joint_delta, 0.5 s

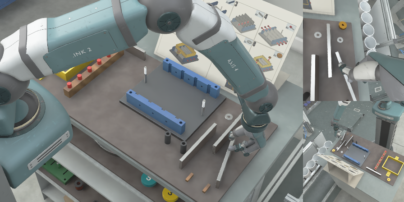R joints 42 62 84 34 5, 452 -331 74, -41 44 -80, 55 -58 -60, 0, tips 60 52 111, 20 38 112, 6 40 64. Torso joints 835. Base. Camera -243 -622 1079, 52 42 -74, 63 -78 0

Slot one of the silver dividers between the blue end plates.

R479512474515104500t500500500i500501500m500500500 B500500500
